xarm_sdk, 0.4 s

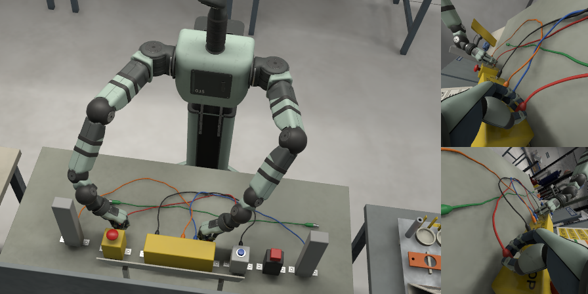R 558 -258 49, 20 2 -98, -9 100 0, 9, tips 15 28 105, 22 51 105, 9 49 104, -8 36 47. L 557 61 49, 20 -1 -98, 2 100 -1, 9, tips 14 -28 104, 22 -50 106, 4 -50 105, -8 -36 47. Base. Camera 1415 80 1740, -60 -1 -80, -11 99 7
right.set_servo_cartesian([557.9, -258.2, 49.3, -179.8, 11.5, -174.8])
right.set_gripper_position(96)
right.move_thumb(14.7, 28.3, 104.6)
right.move_index(22.0, 50.6, 105.3)
right.move_middle(8.8, 49.3, 104.4)
right.move_ring(-8.3, 35.9, 47.0)
left.set_servo_cartesian([557.0, 61.3, 49.4, -179.6, 11.4, 179.1])
left.set_gripper_position(97)
left.move_thumb(13.5, -27.9, 104.4)
left.move_index(22.2, -49.7, 105.6)
left.move_middle(4.4, -49.7, 105.3)
left.move_ring(-8.5, -35.7, 47.1)
base.move(0.0, 0.0, 0.0)

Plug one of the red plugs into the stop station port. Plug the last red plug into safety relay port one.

right.set_servo_cartesian([568.8, -261.9, 52.0, -179.5, 13.2, -174.7])
right.set_gripper_position(0)
right.move_thumb(14.8, 59.5, 89.6)
right.move_index(17.9, 35.7, 99.5)
right.move_middle(3.8, 34.0, 95.9)
right.move_ring(-8.3, 35.1, 47.7)
left.set_servo_cartesian([570.6, 64.7, 51.7, -179.6, 13.5, 179.4])
left.set_gripper_position(0)
left.move_thumb(16.5, -58.8, 88.4)
left.move_index(17.4, -33.3, 98.9)
left.move_middle(4.1, -35.1, 98.3)
left.move_ring(-8.4, -36.7, 47.0)
base.move(-0.1, 0.0, 0.0)
